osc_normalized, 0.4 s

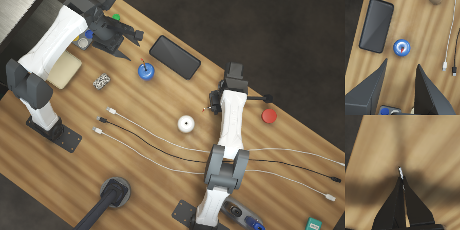R 472 -191 13, -4 -4 -100, -78 -62 6, 5. L 407 172 190, 2 -44 -90, -100 -2 -1, 50. Camera 184 -101 1281, 11 6 -99, 53 -85 1

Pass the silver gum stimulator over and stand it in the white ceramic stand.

[-0.045, 0.072, 0.316, 0.169, 0.067, -0.038, 1.00, -0.012, -0.241, 0.053, -0.102, -0.153, -0.075, -0.34]
